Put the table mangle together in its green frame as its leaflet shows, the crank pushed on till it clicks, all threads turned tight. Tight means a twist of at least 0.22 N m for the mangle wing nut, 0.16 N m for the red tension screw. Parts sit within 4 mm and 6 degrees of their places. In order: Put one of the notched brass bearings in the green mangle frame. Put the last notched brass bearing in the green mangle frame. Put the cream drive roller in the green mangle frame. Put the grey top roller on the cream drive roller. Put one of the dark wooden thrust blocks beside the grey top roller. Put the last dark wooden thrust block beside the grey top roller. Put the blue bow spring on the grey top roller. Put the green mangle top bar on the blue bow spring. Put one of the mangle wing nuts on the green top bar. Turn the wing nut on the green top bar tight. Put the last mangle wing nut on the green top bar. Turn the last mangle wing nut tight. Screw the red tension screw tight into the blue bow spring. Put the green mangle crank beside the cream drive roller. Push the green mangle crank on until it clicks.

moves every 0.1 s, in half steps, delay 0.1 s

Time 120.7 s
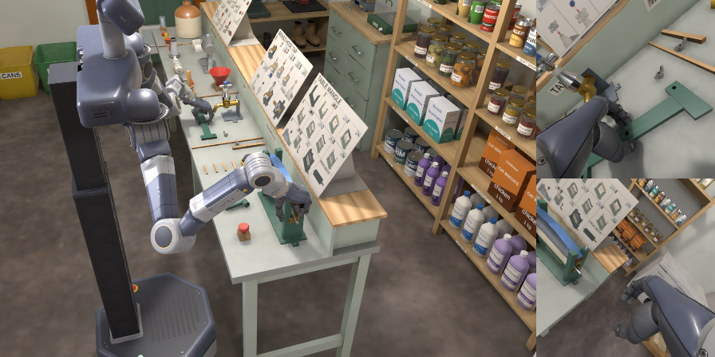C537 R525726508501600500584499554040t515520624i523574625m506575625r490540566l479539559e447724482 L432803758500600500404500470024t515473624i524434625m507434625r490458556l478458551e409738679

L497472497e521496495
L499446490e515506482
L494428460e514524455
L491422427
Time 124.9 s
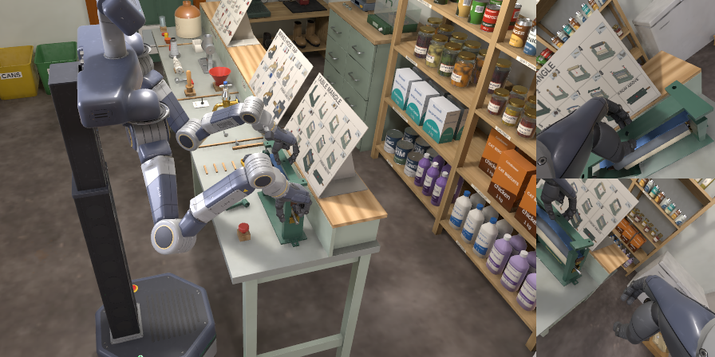C537 R525726508500600500584499554040t515520624i523574625m506575625r490540566l479539559e447724482 L523742596500600500405500470024t515473624i524435625m507434625r490457556l478458551e441734621

hold
hold
L496496501500502500500t502466486m499515493
L496498501500506500500
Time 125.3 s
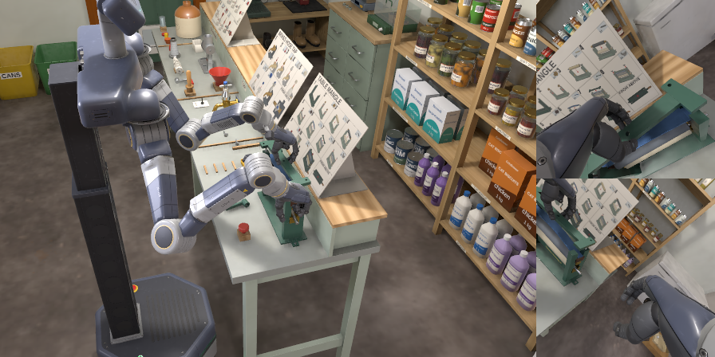C537 R525726508500600500584499554040t515520624i523574625m506575625r490540566l479539559e447724482 L523742597500600500405500470024t518474624i524434625m506436625r490457556l478458551e441734622

L497498503500508500500
L497498503500510500500
L497498503498508501500
hold
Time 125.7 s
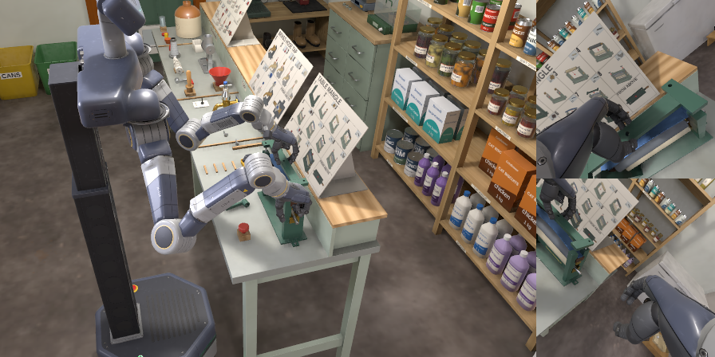C537 R525726508500600500584499554040t515520624i523574625m506575625r490540566l479539559e447724482 L523743597499600500403499476024t517474624i524434625m506435625r490457556l478458551e440734622

L496496501500502500500t501466486
hold
hold
hold
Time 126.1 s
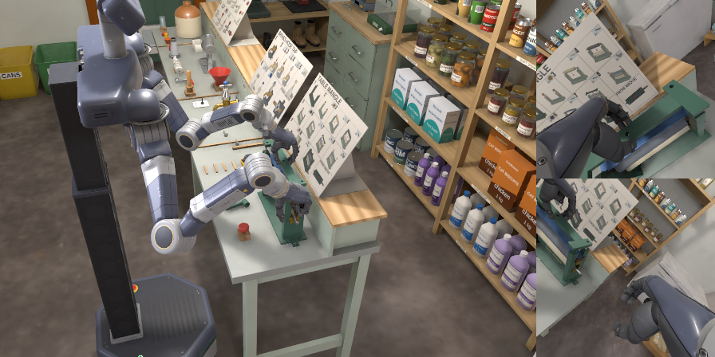C537 R525726508500600500584499554040t515520624i523574625m506575625r490540566l479539559e447724482 L523743597499600500403499477024t516473624i524434625m506435625r490457556l478458551e440734623

L496500501499500498500
L496504501
L496506501
L498504501
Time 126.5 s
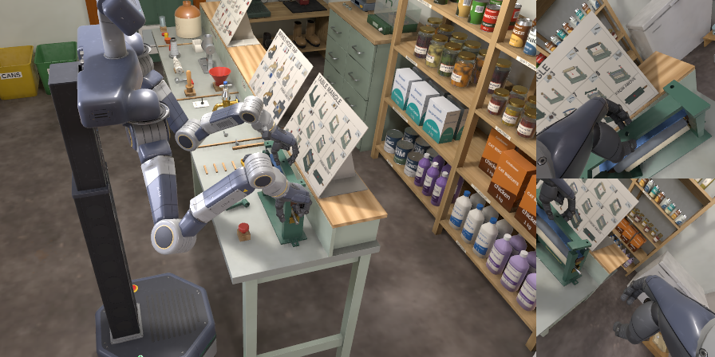C537 R525726508500600500584499554040t515520624i523574625m506575625r490540566l479539559e447724482 L523744597500600500403500477024t515473624i524434625m506435625r490457556l478458551e439735623

L496506501
L498496501
hold
L498498501
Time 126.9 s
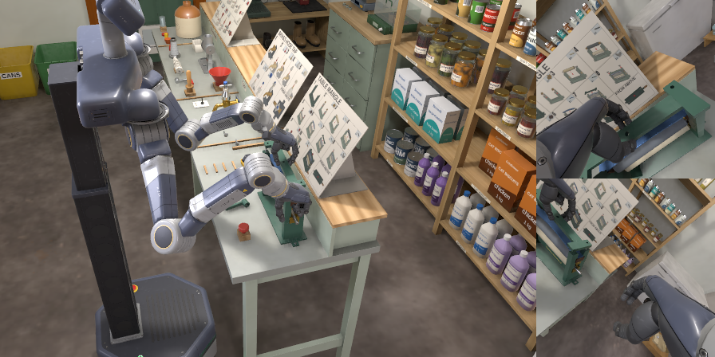C537 R525726508501600500584499554040t515520624i523574625m506575625r490540566l479539559e447724482 L523744597500600500403500477024t515473624i524434625m506435625r490457556l478458551e439735623

hold
hold
hold
L494496502500498500500
L494490502500494500500
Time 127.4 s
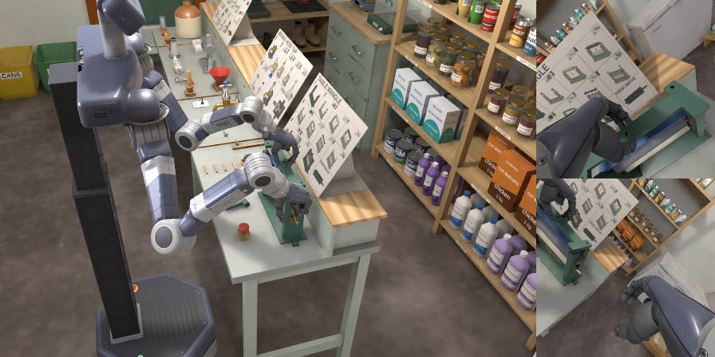C537 R525726508500600500584499554040t515520624i523574625m506575625r490540566l479539559e447724482 L523744597500600500403500477024t515473624i524434625m506435625r490457556l478458551e439735623

L496486501500490500500t502467487m500516493
L498486501
hold
hold
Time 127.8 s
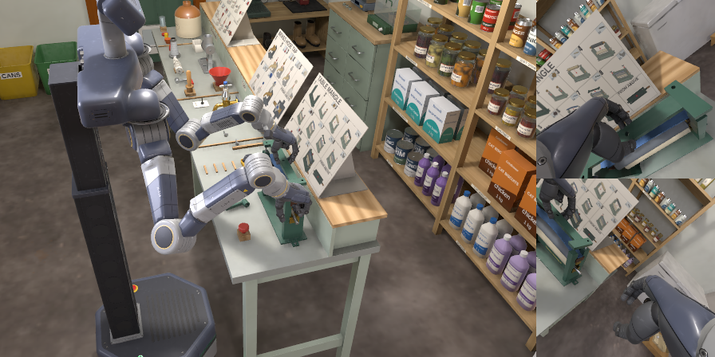C537 R525726508500600500584499554040t515520624i523574625m506575625r490540566l479539559e447724482 L523742597500600500404499472024t515473624i524435625m507434625r490457556l478458551e440734622

hold
L498500501502494499500
L498502501504492501500
L498500501502494499500
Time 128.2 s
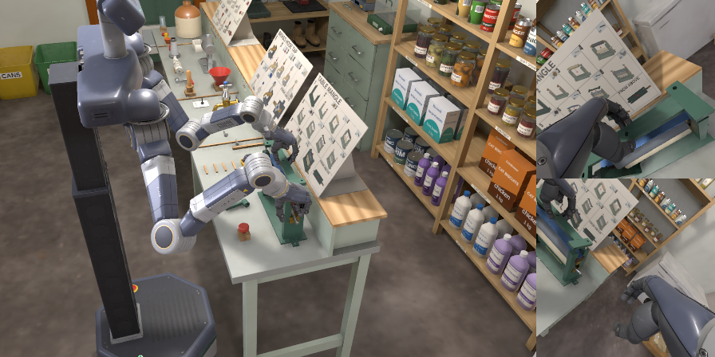C537 R525726508500600500584499554040t515520624i523574625m506575625r490540566l479539559e447724482 L523743597499600501405500470024t514473624i524435625m507434625r490457556l478458551e440734622

hold
L496496501500500500500
hold
hold
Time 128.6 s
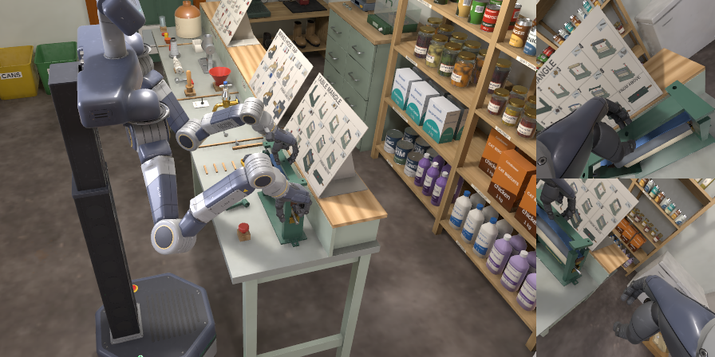C537 R525726508500600500584499554040t515520624i523574625m506575625r490540566l479539559e447724482 L523743597499600501405500468024t514473624i524435625m507434625r490457556l478458551e441734621

L496498501
L496502501500502500500
L496504501
L496504501
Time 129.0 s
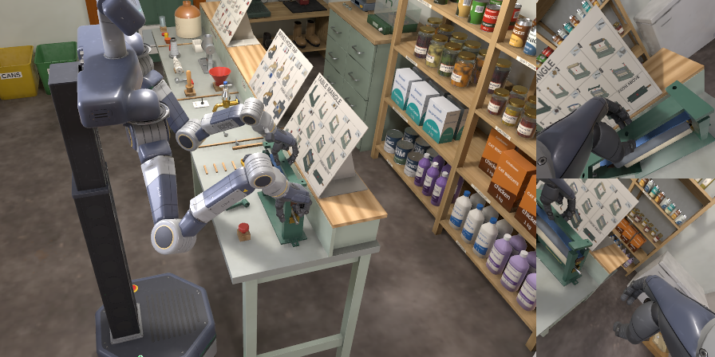C537 R525726508500600500584499554040t515520624i523574625m506575625r490540566l479539559e447724482 L523744597499600501405500469024t514473624i524435625m507434625r490457556l478458551e440734621

L496506501
L496508501
L498496501500500500500t504467486m499517492
hold
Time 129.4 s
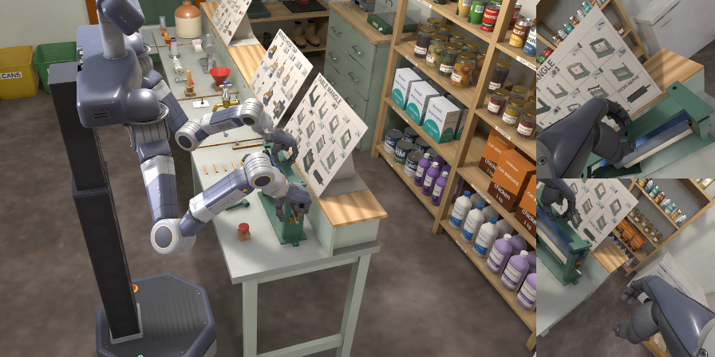C537 R525726508501600500584499554040t515520624i523574625m506575625r490540566l479539559e447724482 L523744597500600501405500469024t514473624i524435625m507434625r490457556l478458551e440734622

L498498501
hold
hold
hold
L494490502500496500500t505467487
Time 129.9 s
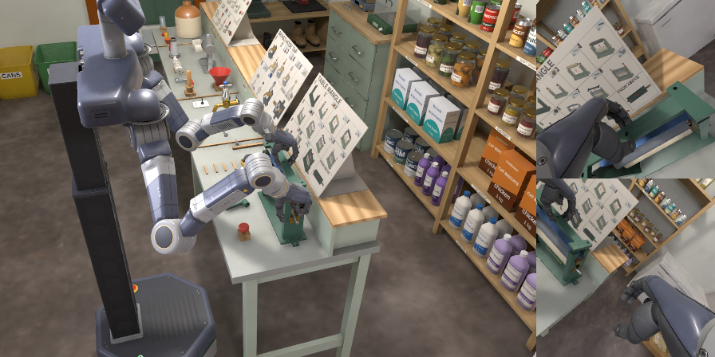C537 R525726508500600500584499554040t515520624i523574625m506575625r490540566l479539559e447724482 L523744597500600501405500469024t514473624i524435625m507434625r490457556l478458551e440734621

L494486502500494500500
L498486501
hold
hold
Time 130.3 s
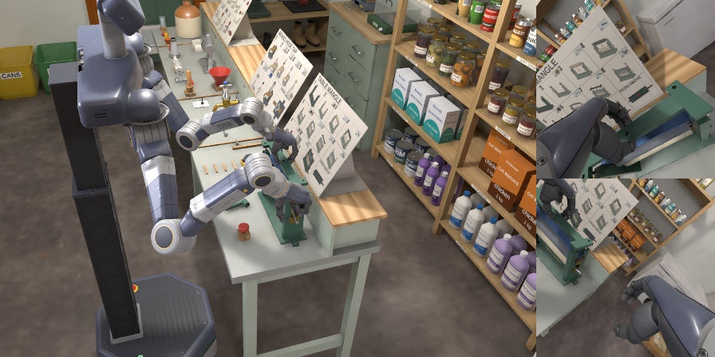C537 R525726508500600500584499554040t515520624i523574625m506575625r490540566l479539559e447724482 L523742597499600501406500466024t515473624i524435625m507434625r490457556l478458551e441733621

hold
L497498503
L497502503500504500500
L499506503
L498506501
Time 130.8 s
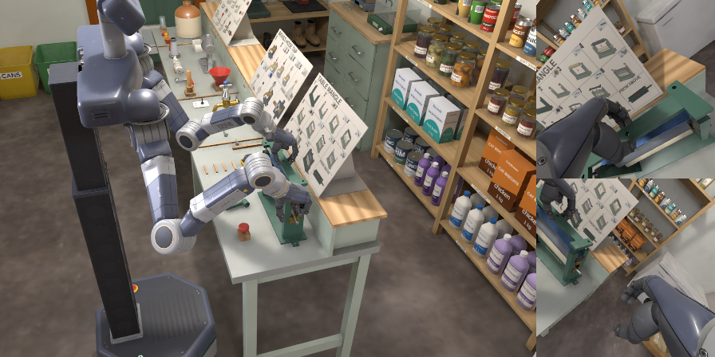C537 R525726508500600500584499554040t515520624i523574625m506575625r490540566l479539559e447724482 L523743597499600502405500468024t515473624i524435625m507434625r490457556l478458551e441734621

L496506501
L496506501
L496504501
hold
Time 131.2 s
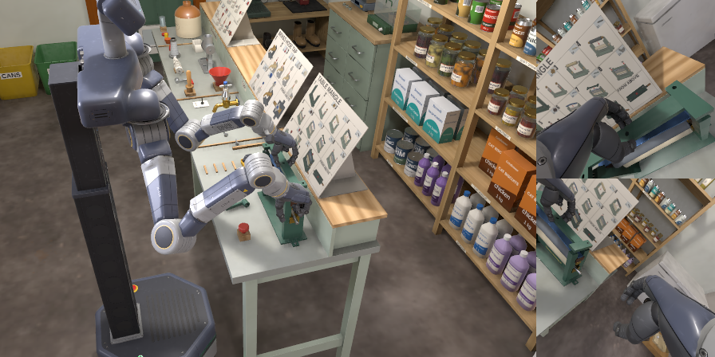C537 R525726508500600500584499554040t515520624i523574625m506575625r490540566l479539559e447724482 L523745597499600501405500468024t515473624i524435625m507434625r490457556l478458551e440734622

hold
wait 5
L498504501
L498512501
L498514501502502499500
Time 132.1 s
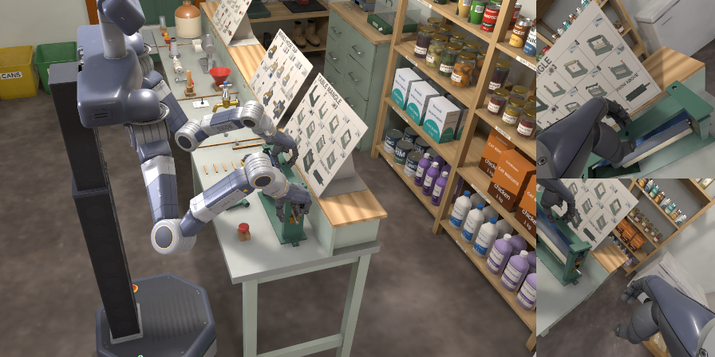C537 R525726508500600500584499554040t515520624i523574625m506575625r490540566l479539559e447724482 L523747597499600501405500468024t515473624i524435625m507434625r490457556l478458551e439735622

L496510501
L496504501500500500500
hold
hold
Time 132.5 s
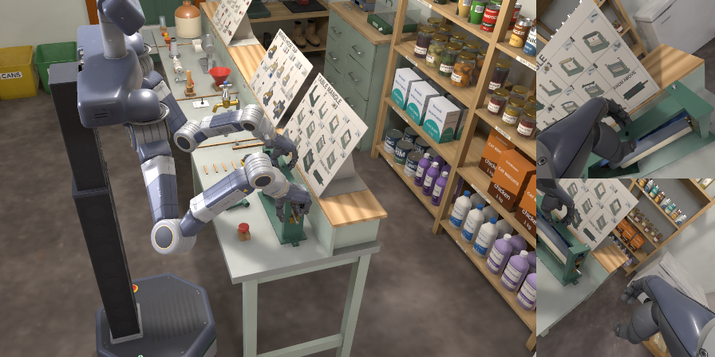C537 R525726508500600500584499554040t515520624i523574625m506575625r490540566l479539559e447724482 L523749597499600502405500469024t515473624i524435625m507434625r490457556l478458551e438736622

L496498501t504474491i498513496m498513494
Lt501491498i499504499m499505498
Lt500501500i500499500m500499500
Lt500502500i500498500m501498500
Lt500503500i500497500m501497500
Lt500503500i500496500m501496500
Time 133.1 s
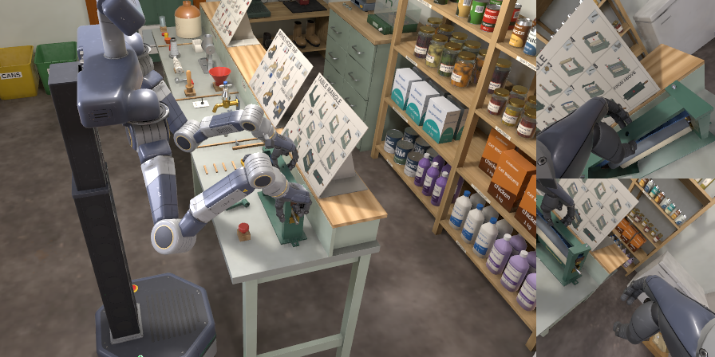C537 R525726508501600500584499554040t515520624i523574625m506575625r490540566l479539559e447724482 L523749597499600502405500469029t515476624i524432625m507432625r490457556l478458551e438736622

Lt500508500i500491500m500492500r500501504l500501504
Lt500506500i500494500m499494500r500501503l500501503
Li500496500r500502507l501502506
Lt500501500m499499500r500501504l500501503
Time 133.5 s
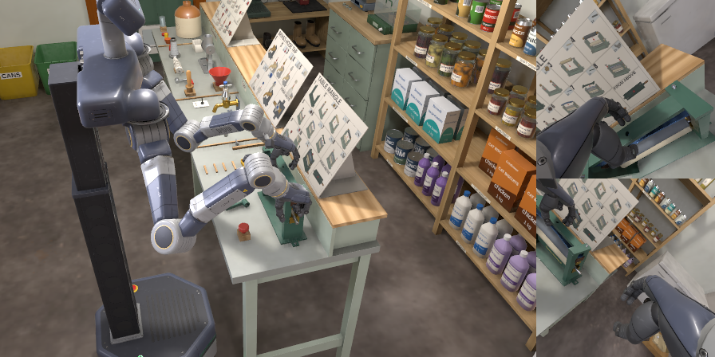C537 R525726508501600500584499554040t515520624i523574625m506575625r490540566l479539559e447724482 L523749597499600502405500469043t515483624i524425625m507425625r490458559l478459554e438736622

Lt500499500l500500503
Lr500500502l500500502
Lr500501503
Lr500500502
Lr500500502l501500501
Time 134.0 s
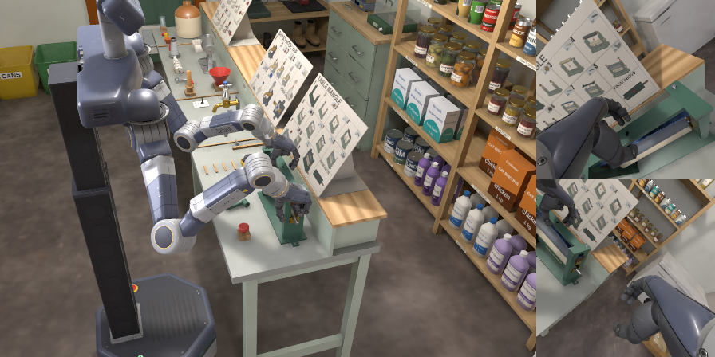C537 R525726508500600500584499554040t515520624i523574625m506575625r490540566l479539559e447724482 L523749597499600502405500469043t515482624i524424625m506424625r490460564l478460558e438736622

hold
Le510496518
Le519492536
L499498503e523488543
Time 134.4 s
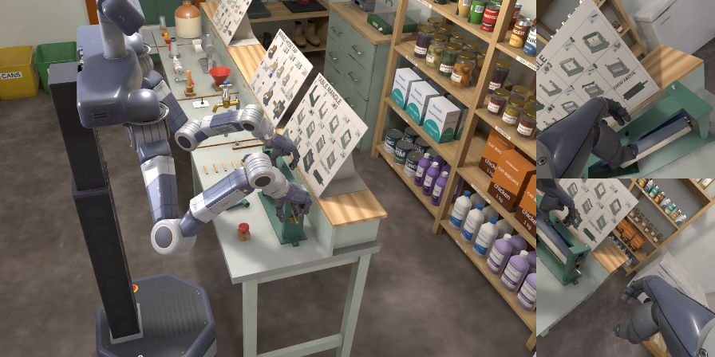C537 R525726508501600500584499554040t515520624i523574625m506575625r490540566l479539559e447724482 L523749597499600502405500469043t515482624i524424625m506424625r490460566l479461559e439735624

Le523486543
Le523484543
Le523480543
Le525476542
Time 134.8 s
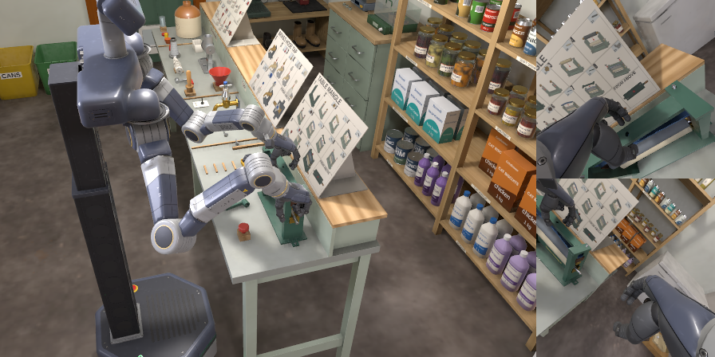C537 R525726508501600500584499554040t515520624i523574625m506575625r490540566l479539559e447724482 L523749597499600502405500469043t515482624i524424625m506424625r490460566l479461559e444733633

Le525474542
Le525472540
Le525468540
Le526462538
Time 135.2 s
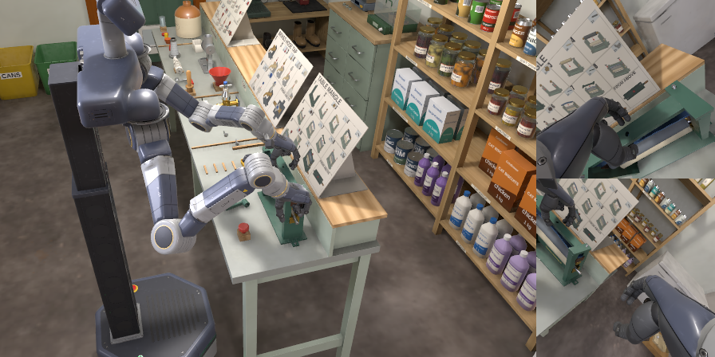C537 R525726508501600500584499554040t515520624i523574625m506575625r490540566l479539559e447724482 L523749597499600502405500469043t515482624i524424625m506424625r490460566l479461559e449727642

Le525458536
L496498501e521462529
Le512480515
hold
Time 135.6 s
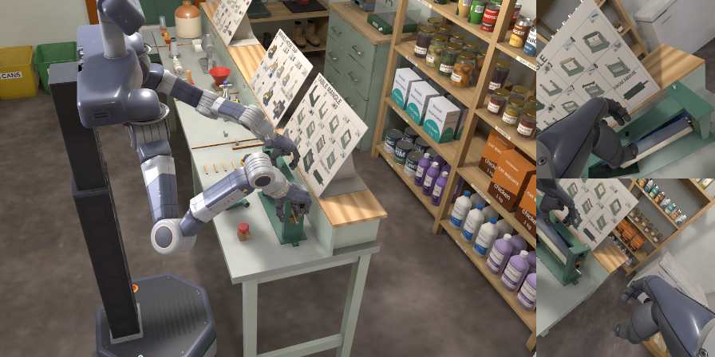C537 R525726508501600500584499554040t515520624i523574625m506575625r490540566l479539559e447724482 L523749597499600502405500468043t515482624i524424625m506424625r490460566l479461559e454719650

hold
hold
hold
L497478503
L497460503
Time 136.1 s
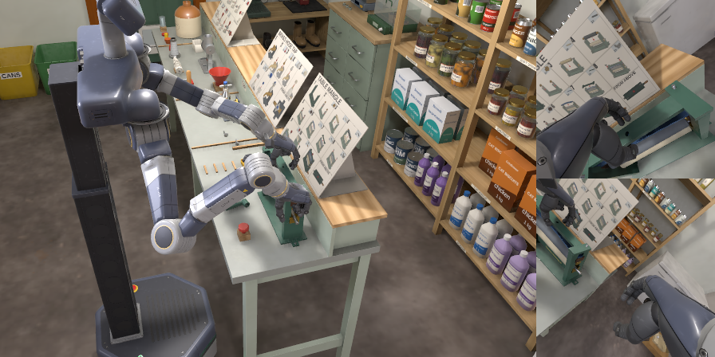C537 R525726508500600500584499554040t515520624i523574625m506575625r490540566l479539559e447724482 L523748597499600502405500469043t515482624i524424625m506424625r490460566l479461559e455718650

L498458501
L497466499
L496480501
hold
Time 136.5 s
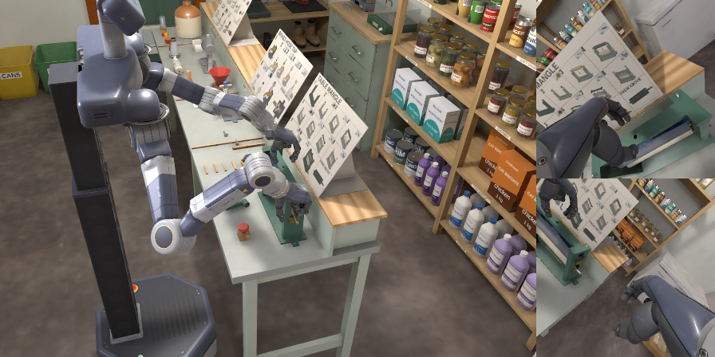C537 R525726508501600500584499554040t515520624i523574625m506575625r490540566l479539559e447724482 L523740597499600502405500469043t515482624i524424625m506424625r490460566l479461559e457715650

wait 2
L498498501t500501500i499498500
Lt500507501i498491501m499510495
Lt500518501i495480501m499523480
Lt500525500i494475499m499530461
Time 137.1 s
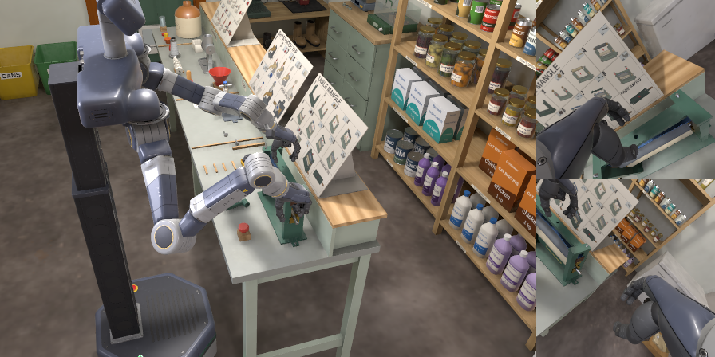C537 R525726508501600500584499554040t515520624i523574625m506575625r490540566l479539559e447724482 L523740597499600502405500469045t515484625i523421626m506427624r490460566l479461559e457715650

Lt501523498i494480497m500520457
Lm501508474
Lm501501489
Lm501500496
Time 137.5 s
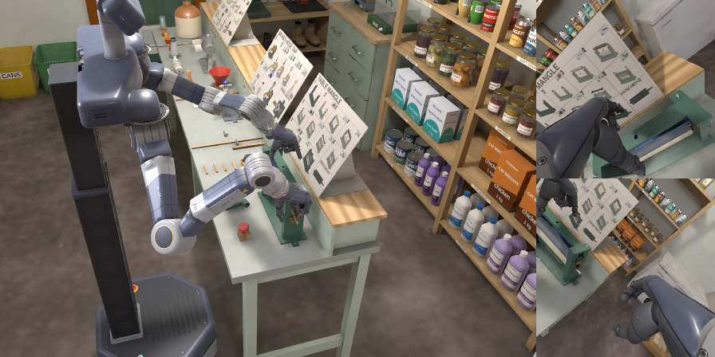C537 R525726508501600500584499554040t515520624i523574625m506575625r490540566l479539559e447724482 L523740597499600502405500469070t515510624i516395624m506456579r490460566l479461559e457715650

Li499500500
L491496516t499488501i499508501
L482492540t499484501i499511501
L469490570t500486501i500512501e476514557
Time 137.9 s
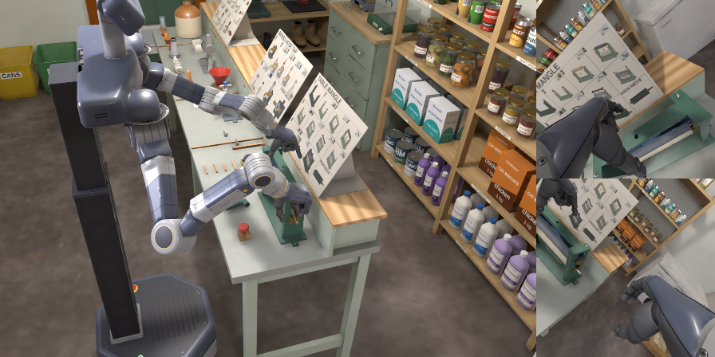C537 R525726508500600500584499554040t515520624i523574625m506575625r490540566l479539559e447724482 L523740598499600502405500469068t515509624i515397624m507456575r490460566l479461559e457715651

L459490595500502500500t500488500i500513500e459522576
L454496609t500487500i500513500e443530579
L449506615498502501500t500487500i500512500e430536578
L449514615t500489500i500513500e419538571
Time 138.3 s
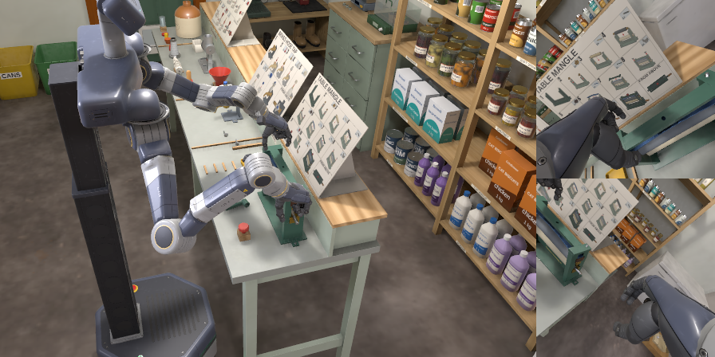C537 R525726508501600500584499554040t515520624i523574625m506575625r490540566l479539559e447724482 L515738617500600502405501469041t515491625i515414625m507456575r490460566l479461559e448720666

L451520615t500491500i500512500e410536559
L452526612t500492500i500511500e405536548
L452532612t500498500i500505500e398536536
L454538609500502500500t500497500i500503500e393536522
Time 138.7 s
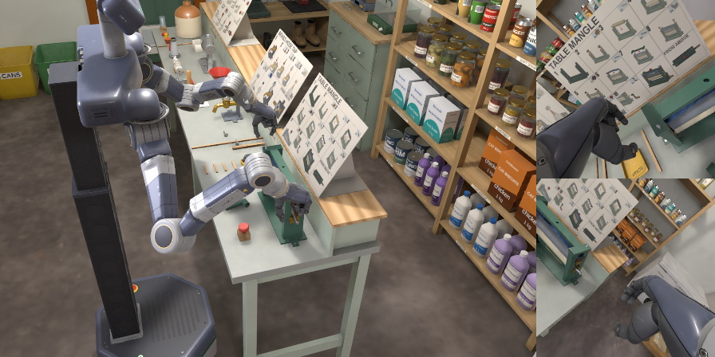C537 R525726508501600500584499554040t515520624i523574625m506575625r490540566l479539559e447724482 L505743642500600501405500470021t515478625i515429625m507456575r490460566l479461559e428729680

L454544609t500498499i500503499m500500499e395534509
L455548607t501489497i501511497m500500497r500500498l500500499e399530497
L455552607t500497500i500502500m499500500r500500501l500501500e409526487
L456556604t501492499i501507499m500500499r500500499l500500499e417522480
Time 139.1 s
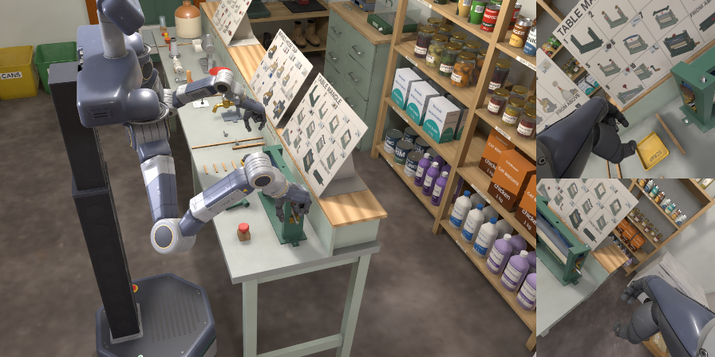C537 R525726508500600500584499554040t515520624i523574625m506575625r490540566l479539559e447724482 L495752666500600501404500471013t515474624i515435624m507456573r490460566l479460559e404737682

L457560602500500500500t499505501i499495501m500500502r500500501l500500501
L458564599500502500500t499504501i499495501m500500501
L457570596t499505501
L460574592e462504488
